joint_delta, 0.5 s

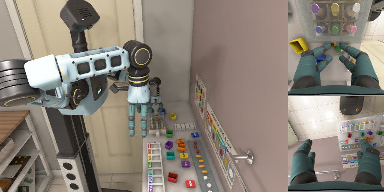R joints -2 122 23 118 -53 91 126, 364 -304 456, 0 0 -100, 0 100 0, 112, tips 19 -66 131, 19 66 131, -19 66 131, -19 -66 131. L joints -18 49 -2 112 46 -86 26, 338 370 63, 0 0 -100, -99 -13 0, 20, tips 19 17 131, 19 -19 131, -19 -17 131, -19 16 131. Torso joints 864. Base. Camera 471 -841 831, -15 87 -46, 99 14 -5

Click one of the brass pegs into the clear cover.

Ri500500500m500500500r500500500 L500501501503501496502499t500501500i500501500m500500500r500500500 B500500500
